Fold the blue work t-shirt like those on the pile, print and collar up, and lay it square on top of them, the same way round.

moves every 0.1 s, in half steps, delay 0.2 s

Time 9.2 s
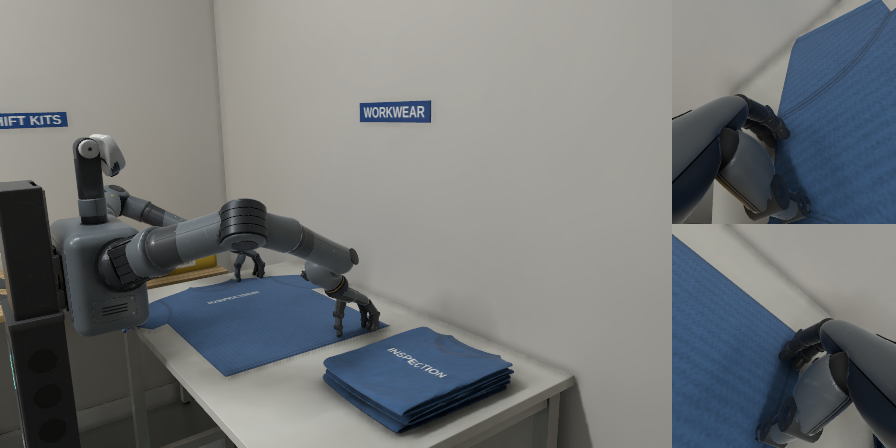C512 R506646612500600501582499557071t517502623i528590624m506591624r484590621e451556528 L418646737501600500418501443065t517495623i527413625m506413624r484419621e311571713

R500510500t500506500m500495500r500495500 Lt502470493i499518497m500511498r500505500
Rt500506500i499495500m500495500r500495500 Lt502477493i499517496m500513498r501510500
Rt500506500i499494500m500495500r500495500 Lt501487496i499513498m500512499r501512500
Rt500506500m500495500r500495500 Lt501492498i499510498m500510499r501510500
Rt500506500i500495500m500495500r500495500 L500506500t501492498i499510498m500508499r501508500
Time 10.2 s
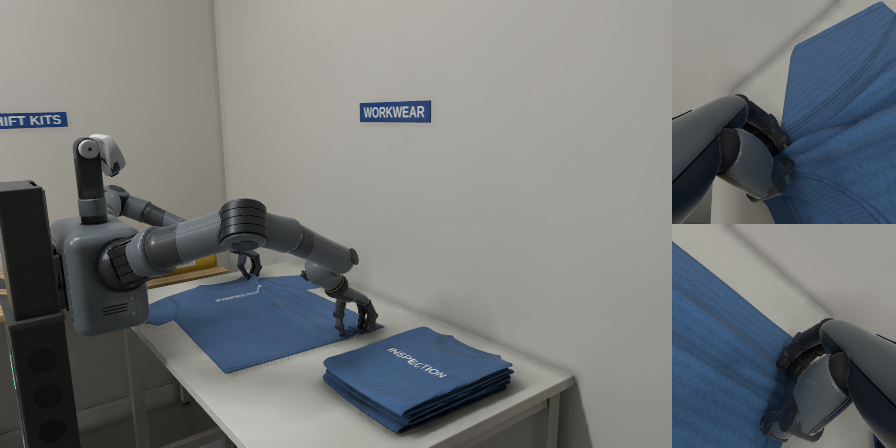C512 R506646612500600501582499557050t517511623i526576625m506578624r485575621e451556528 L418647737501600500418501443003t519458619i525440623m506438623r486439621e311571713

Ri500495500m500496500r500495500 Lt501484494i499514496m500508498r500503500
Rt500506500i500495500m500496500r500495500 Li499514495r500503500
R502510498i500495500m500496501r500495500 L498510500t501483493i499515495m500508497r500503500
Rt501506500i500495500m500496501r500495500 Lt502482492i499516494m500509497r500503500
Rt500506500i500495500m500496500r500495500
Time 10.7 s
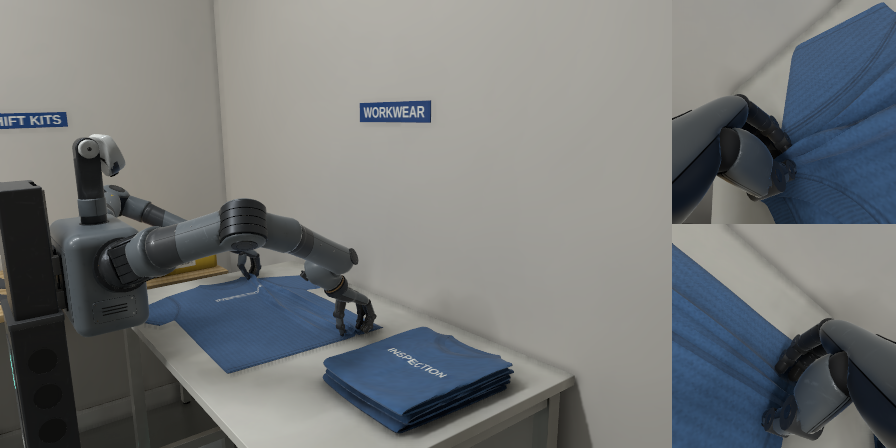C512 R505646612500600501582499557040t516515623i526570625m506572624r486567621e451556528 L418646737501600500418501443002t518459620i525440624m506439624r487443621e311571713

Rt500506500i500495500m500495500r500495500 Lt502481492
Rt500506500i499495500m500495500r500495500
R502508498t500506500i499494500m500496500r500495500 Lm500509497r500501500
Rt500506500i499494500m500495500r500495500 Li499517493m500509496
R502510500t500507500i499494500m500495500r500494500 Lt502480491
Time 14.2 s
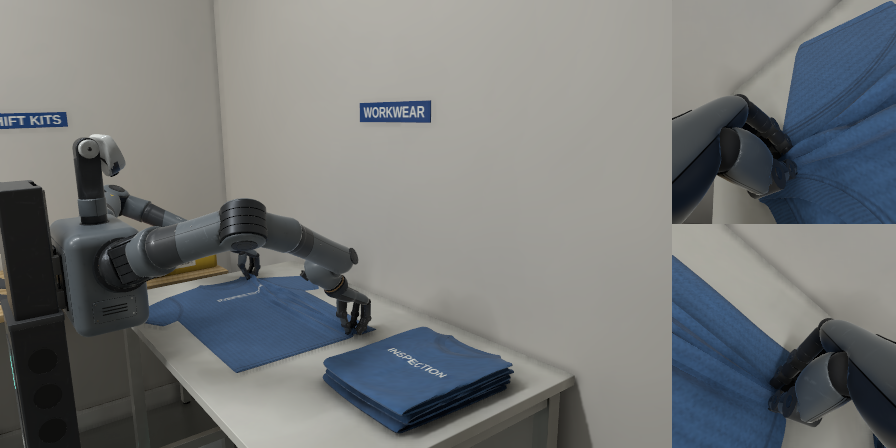C512 R506646612500600501582499557004t516531624i524550625m506552625r487548621e451556528 L418646737501600500418501443001t519459621i525441625m506442625r487449621e311571713

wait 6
R502510498
hold
hold
hold
hold
hold
R501506496 L500504502
R499500494496500501500 L500498502
R499492494 L500490500500502502500i498519492
R499482496m500488494 L500480500
R502470498 L500470500m500510496
R502464498 L498462502
R502458498 L498456502
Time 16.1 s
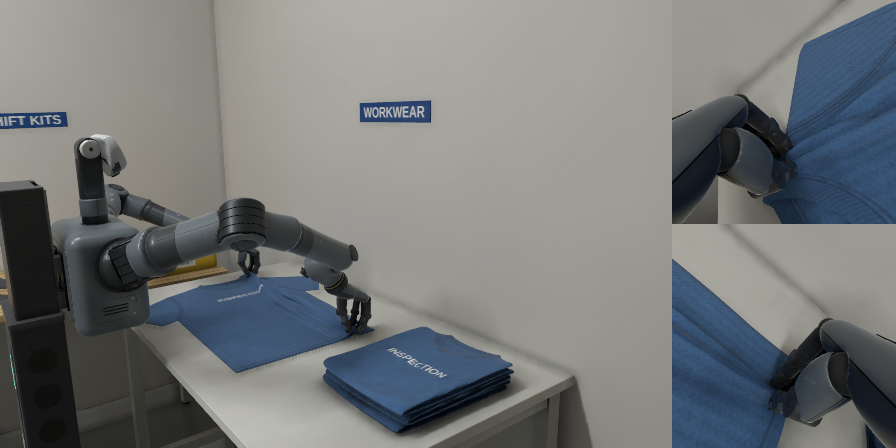C512 R506642611500600499582500557004t516531624i524550625m506552626r487548621e450555526 L418642737500600500417500444001t519459622i525441625m506442625r487449621e310569712

R502450500 L500450502t502477489
R500446500 L500446502
R500446500 L500444502
R500446500 L500448500
R502452500 L500454500
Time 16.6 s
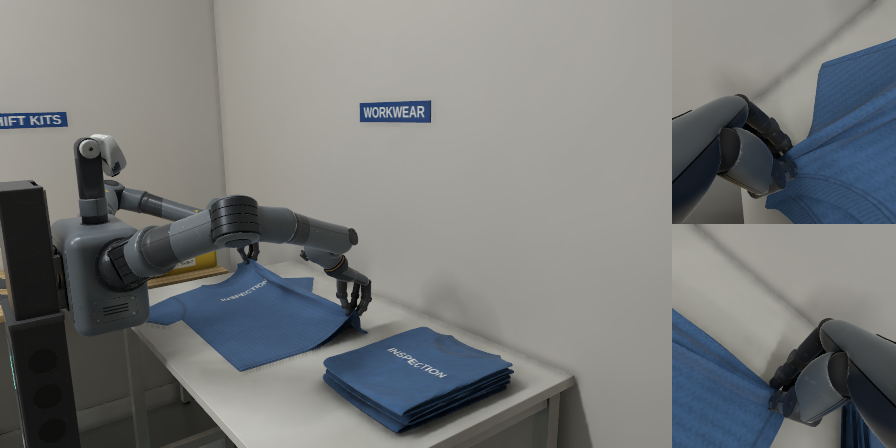C512 R506629610500600499582500557004t516531624i524550625m506552626r487548621e447553522 L418629738500600500417500444001t519459622i525441625m506442625r487449621e308565711

R500474500 L500474500m500510495
hold
R500500500500500502500 L500500500
hold
hold
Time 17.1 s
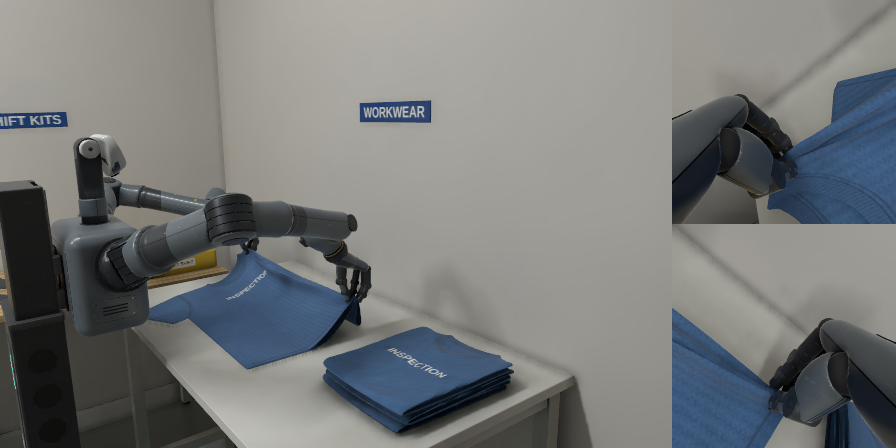C512 R506623611500600499582501557004t516531624i524550625m506552626r487548621e446552521 L418623738500600500417500444001t519459622i525441625m506443625r487449621e307564710

hold
hold
hold
hold
R500500500
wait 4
R500496500e498490502 L498498500
R500490500e498482502 L498490500e502484500
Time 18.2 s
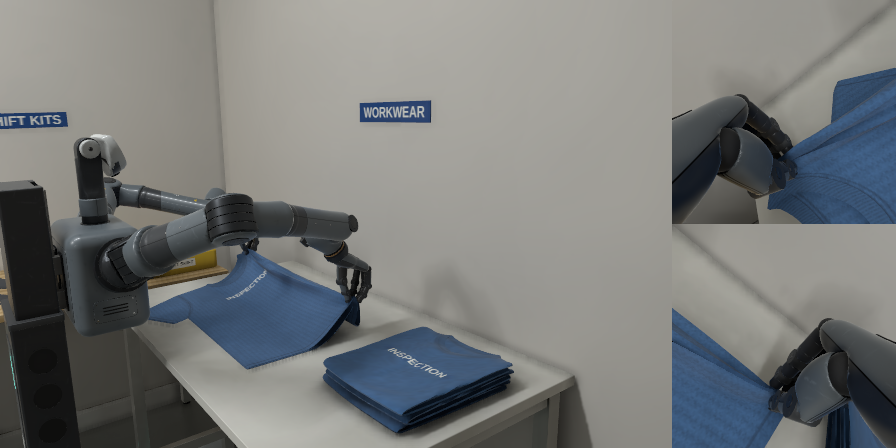C512 R506623611500600499582501557004t516531624i524550625m506552626r487548621e446552521 L418623738500600500417500444001t519459622i525441625m506443625r487449621e307564710

R500478500e500476500 L500480500e502474500
R500468498e500468500 L500468500e502466500
R500458498e500460498 L500458500e500460500
R500450500e498456498 L500448500e500454500
R500446500e498456498 L498446500e500454500
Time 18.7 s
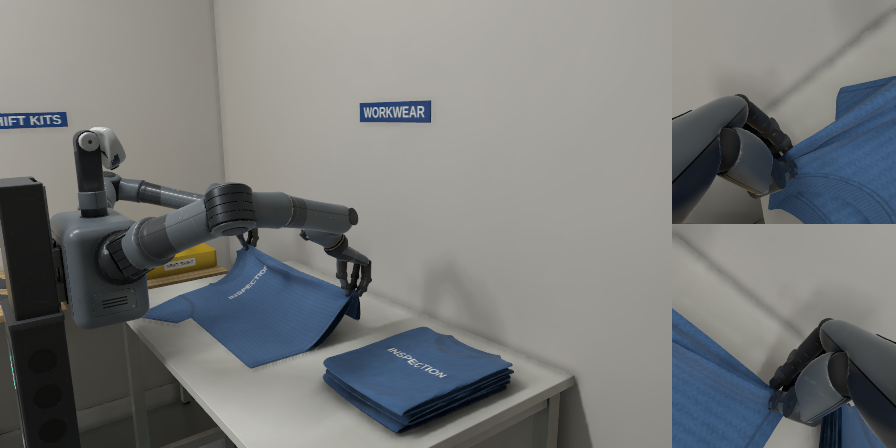C512 R506616611500600499582501557004t516531624i524550625m506552626r487548621e446545521 L418616738500600500417500444001t519459622i525441625m506443625r487449621e307557710

R500452500e500458498 L498452500e500458500
R500456500e500456500 L500456500e500458500
R500456500e500456500 L500456500e500456500
R500456500e500456500 L500456500e500456500
R498458498e500456500 L498458500e500456500
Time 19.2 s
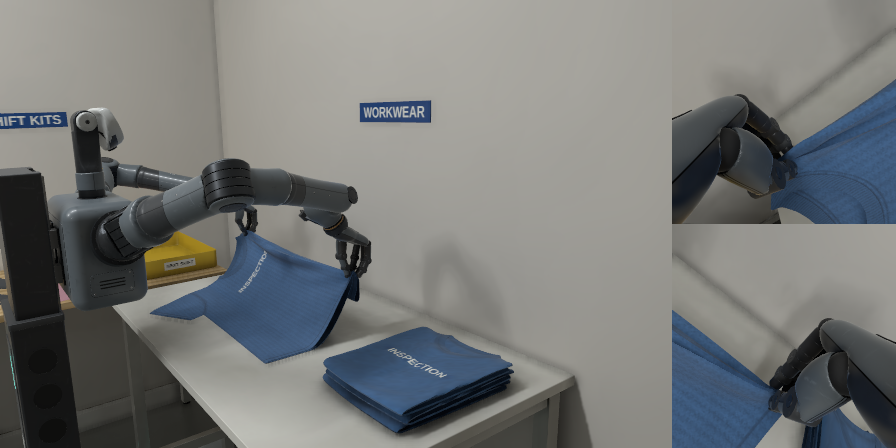C512 R506603611500600499582501557004t516531624i524550625m506552626r487548621e446533521 L418603738500600500417500444001t519459622i525441625m506443625r487449621e307545710

R498456498e500456500 L500456500e500456500
R500456500e500456500 L500456500e500456500
R500456500e500456500 L500456500e500458500
R500458500e500456500 L500456500e500456500
R500456498e500458500 L498456500e500456500
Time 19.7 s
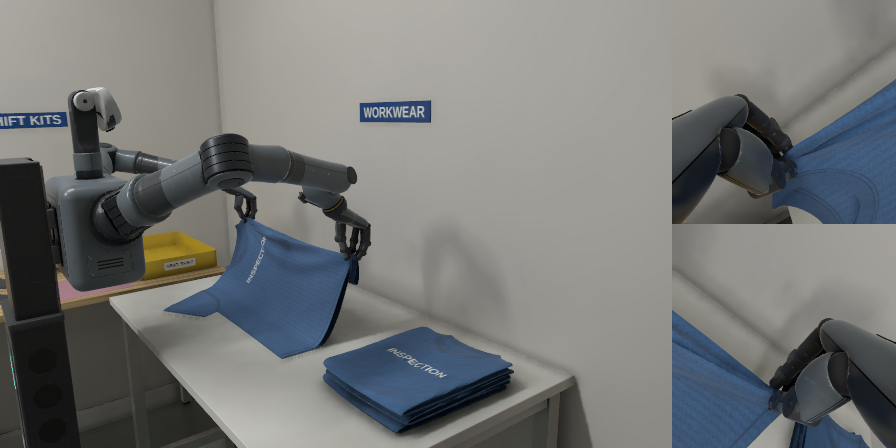C512 R506591611500600499582501557004t516531624i524550625m506552626r487548621e446521521 L418591738500600500417500444001t519459622i525441625m506443625r487449621e307533710

R500458498e500458500 L500458500e500458500
R500458500e500458500 L500458500e500458500
R500460500e500458500 L500460500e500460500
R500458500e500458500 L500458500e500458500
R500460500e500458500 L498462500e500458500
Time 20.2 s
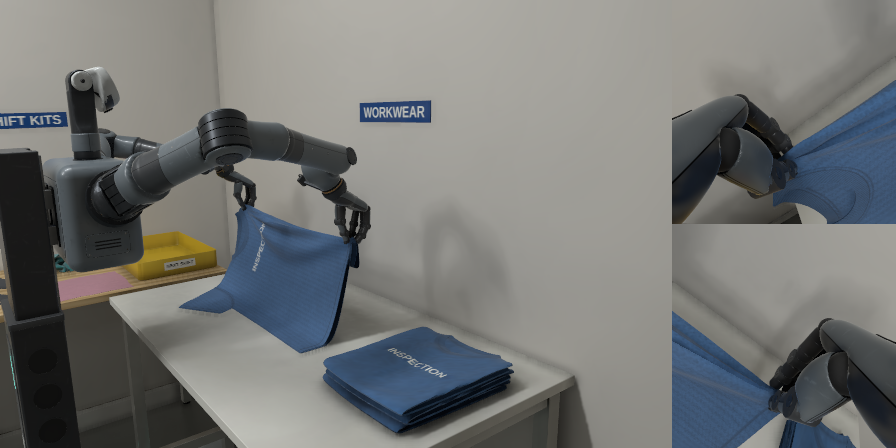C512 R506580611500600499582501557004t516531624i524550625m506552626r487548621e446510521 L418580738500600500417500444001t519459622i525441625m506443625r487449621e307522710

R500466500e502460502 L498466498e500460500
R500478498e502468502 L498478500e500470502
L500490500
R500498500
hold
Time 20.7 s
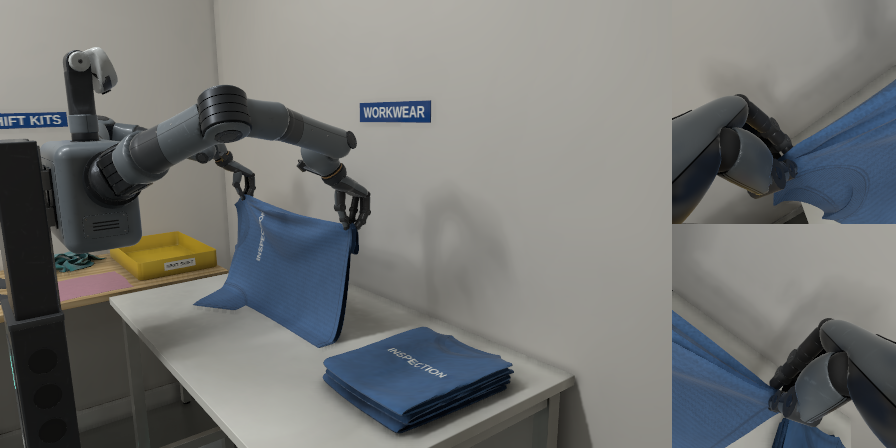C512 R506573611500600499582501557004t516531624i524550625m506552626r487548621e446501521 L418573738500600500417500444001t519459622i525441625m506443625r487449621e307513710

L500496500
hold
hold
hold
hold
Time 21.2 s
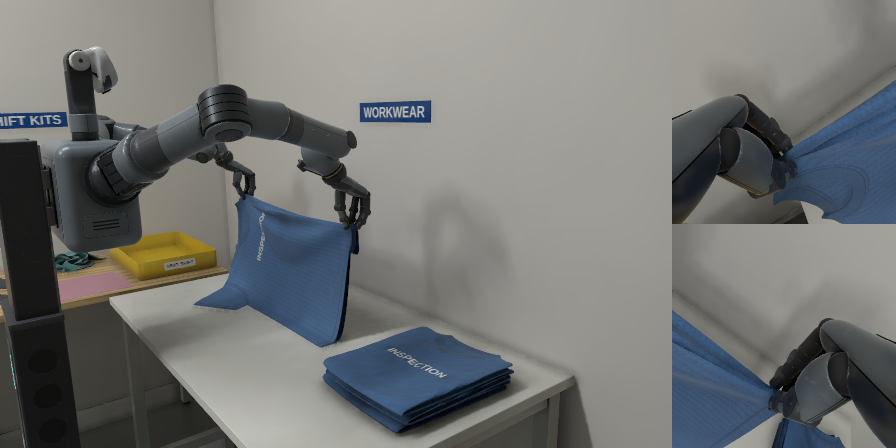C512 R506573611500600499582501557004t516531624i524550625m506552626r487548621e446501521 L418573738500600500417500444001t519459622i525441625m506443625r487449621e307513710

hold
R506488503502500498500 L507488505502500498500
R513478508503500495500 L514478510
R518472512503500495500 L518472514503500495500
R520470515503500495500 L520468515503498495500
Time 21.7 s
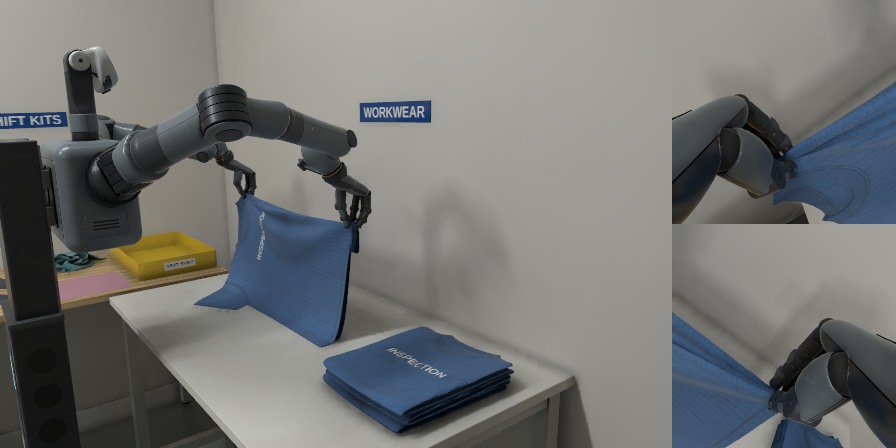C512 R507571612501600501582499557004t516531624i524550625m506552626r487548621e446501522 L419571739501600501417501444001t519459622i525441625m506443625r487449621e308513711

R525464517503500494500 L525464517503500494500
R525460517503500494500 L527462516505500493500
R527458518505500493500 L527460518505500493500
R529456518505500493500t505534486 L527456520505500493500
R531454520505500491500 L529454522507500491500
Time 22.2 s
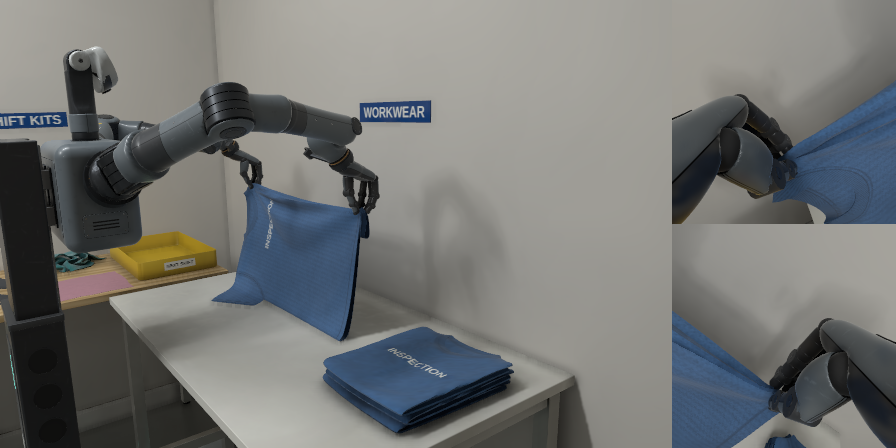C512 R514562616506600504582493557004t516531624i524550625m506552626r487548621e447500525 L426562743506600504418507444001t519459622i525441625m506442625r487449621e312513711

R529454520505500491500 L531454522507500491500
R529454522507500491500 L531454522505500491500
R531452522507500491500 L532452524505500491500
R533452522505500491500e503490524 L531452522507500491500e526490498
R533452520505500491500 L531452522507500491500
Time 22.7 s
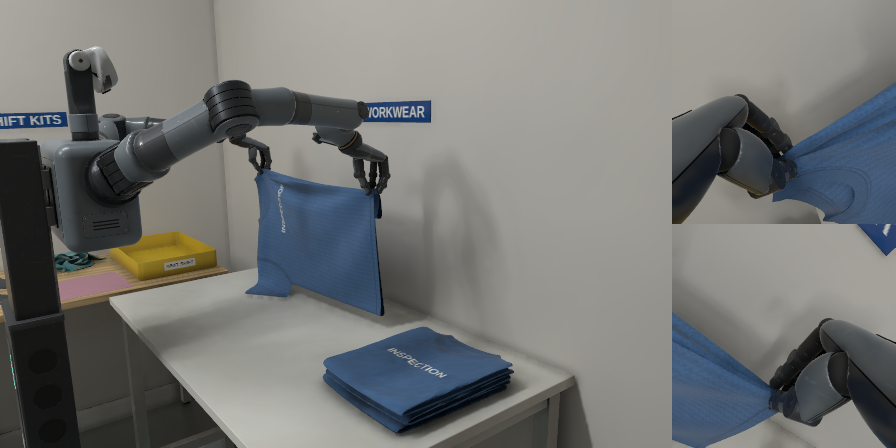C512 R522549622514599509581483556003t515531624i524550625m506553626r487548621e448499529 L435550749513599509419516444001t519459621i525441625m506442625r487449621e318512712

R531452520507500491500 L531454522507498493500
R531452520507500491500i498480490 L531452522505498491500
R531454520505500491500 L529454522505500491500
R529458520505500493500 L529458522505500493500
R527458518505500493500 L527460520507500493500
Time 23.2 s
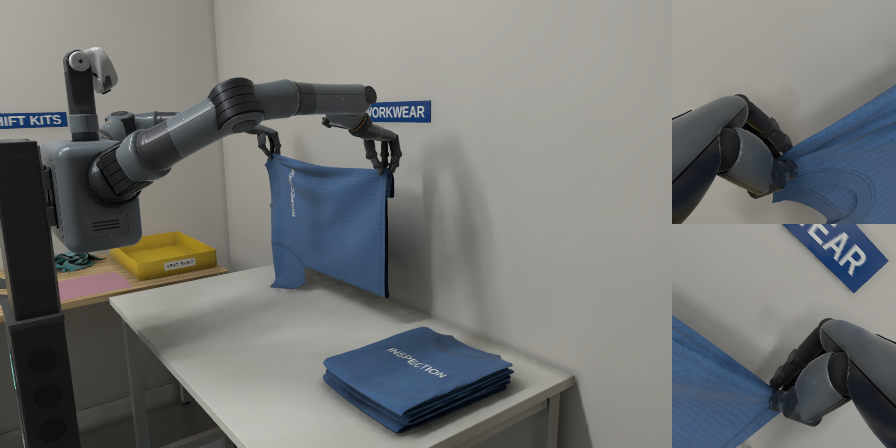C512 R531537628521597514580475555003t515532624i524551625m506553626r487548621e450497536 L444537755520597514420525445001t519459621i525441625m506442625r487449621e326510712

R525462517505500493500 L525460519507500493500
R522462515505500493500 L523462517505500493500
R520466513503500494500 L522468515503500494500
R520470511503500494500 L518472514503500494500
R516476510503500495500 L516476512503500495500
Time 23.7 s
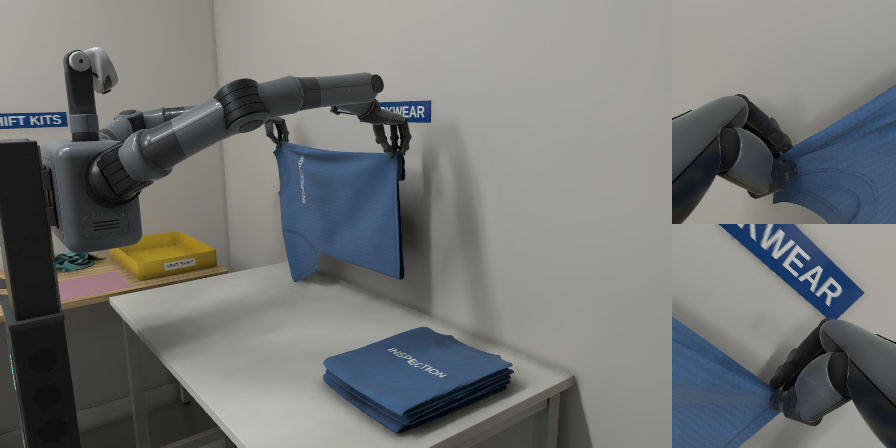C512 R538527633526595518578468554003t515532624i524550625m506553627r487548621e451498542 L451527760526595518422531446001t519459621i525441625m506442625r487449621e334509711

R509486507 L509484507
hold
hold
R498498498500500498500
hold
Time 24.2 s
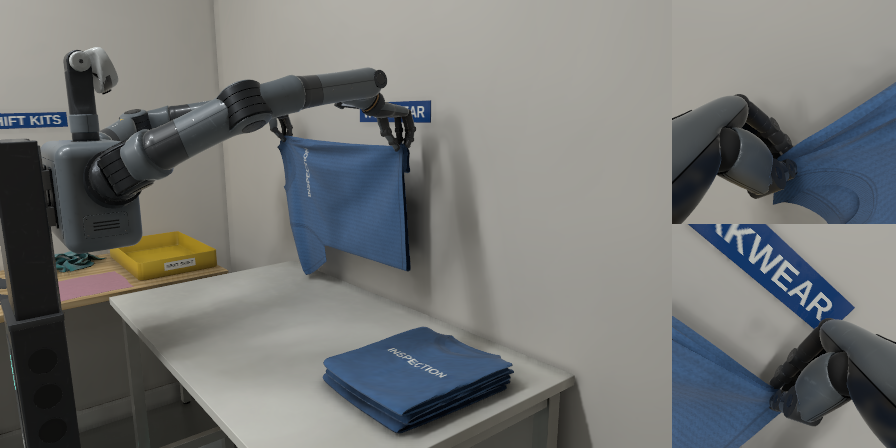C512 R540524635528594520577466553003t515532624i524550625m506553627r487548621e452498545 L453524762528594519422534447001t519459621i525441625m506442625r487449621e337509711

hold
R500500498
hold
hold
hold
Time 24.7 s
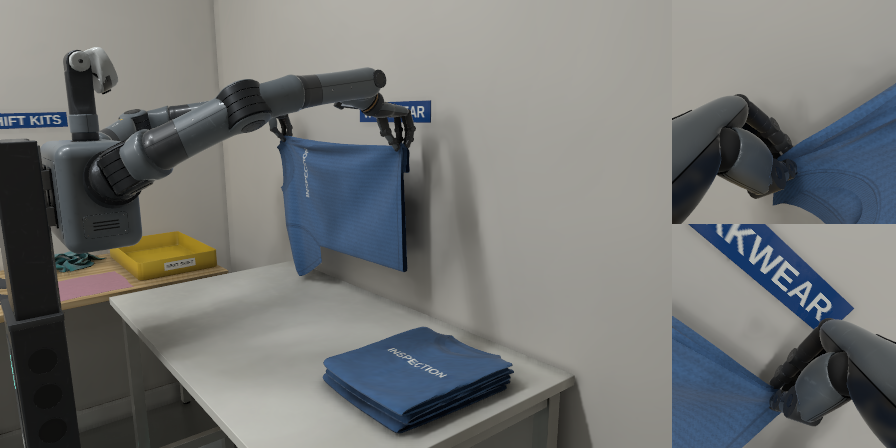C512 R540524635529594520577465553003t515532624i524550625m506553627r487548621e452498545 L453524762528594519422534447001t519459621i525441625m506442625r487449621e337509711

hold
hold
hold
hold
hold
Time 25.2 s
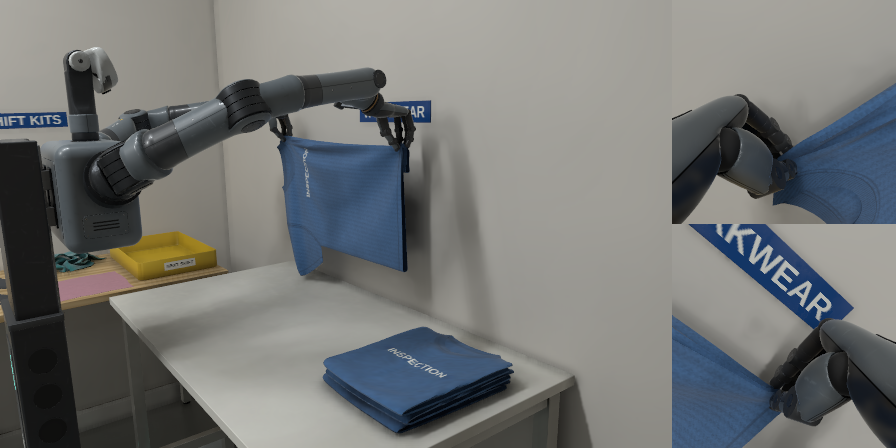C512 R540524635529594520577465553003t515532624i524550625m506553627r487548621e452498545 L453524762528594519422534447001t519459621i525441625m506442625r487449621e337509711

hold
hold
hold
hold
hold
hold
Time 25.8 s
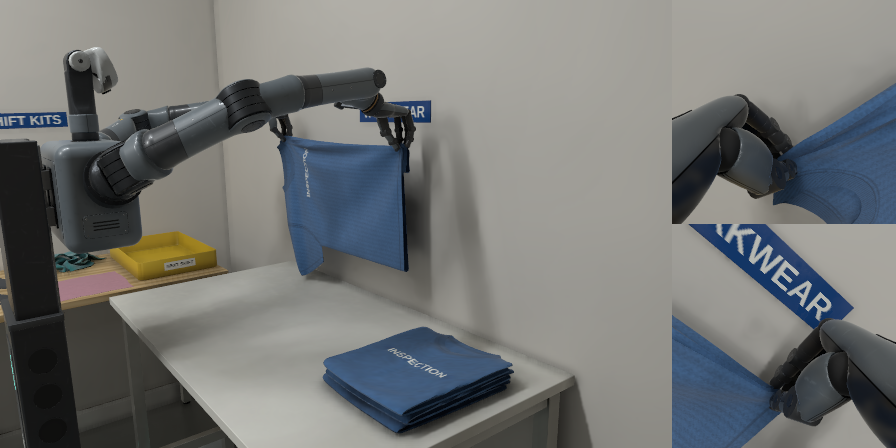C512 R540524635529594520577465553003t515532624i524550625m506553627r487548621e452498545 L453524762528594519422534447001t519459621i525441625m506442625r487449621e337509711

hold
hold
R505488503 L503488504
R509478505 L505478505502498498500
R506476503 L505476503e509486495
R502482500 L500482500
